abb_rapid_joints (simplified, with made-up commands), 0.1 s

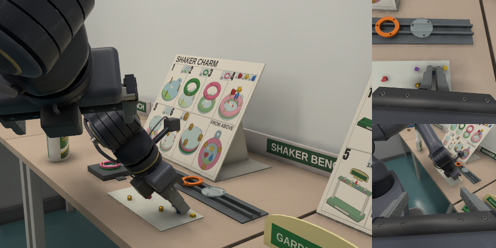R joints 3 -12 -7 143 51 52 54, 279 -92 266, 25 82 -51, 96 -25 8, 110. L joints 34 71 52 117 48 -70 100, 514 139 19, 58 7 -81, 12 -99 0, 7. Torso joints 457. Camera 200 -570 370, 40 89 -23, 91 -41 1
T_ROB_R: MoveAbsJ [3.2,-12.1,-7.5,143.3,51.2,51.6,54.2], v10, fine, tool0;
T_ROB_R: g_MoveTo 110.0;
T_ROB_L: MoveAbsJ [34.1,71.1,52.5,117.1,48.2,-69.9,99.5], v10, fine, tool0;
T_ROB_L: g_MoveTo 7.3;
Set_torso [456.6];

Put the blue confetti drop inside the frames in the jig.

T_ROB_L: MoveAbsJ [34.3,70.4,52.8,117.3,48.8,-69.4,98.9], v30, fine, tool0;
T_ROB_L: g_MoveTo 5.2;
